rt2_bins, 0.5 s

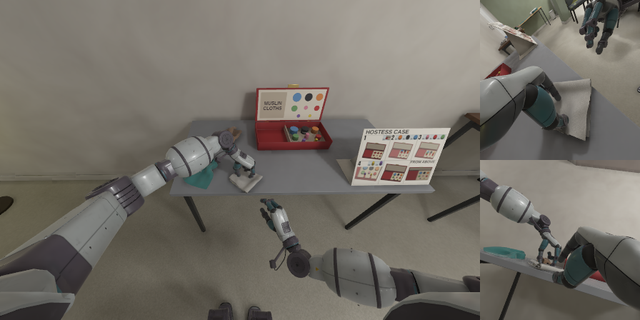R 465 -108 36, 77 44 -46, 52 0 86, 14, tips 22 34 153, 23 82 155, 9 54 93. L 656 -25 23, 0 1 -100, 16 99 1, 24, tips 22 -27 154, 22 -89 155, 9 -54 93. Base. Head 0 48. Camera 125 0 733, 67 0 -74, 0 -100 0

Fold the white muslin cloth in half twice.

0 128 128 128 128 128 128 224 128 128 128 128 128 128 128 128 128 132 129 128 128 129 194 197 128 128 128 128 128 128 128 128 128 128 128 128 128 128
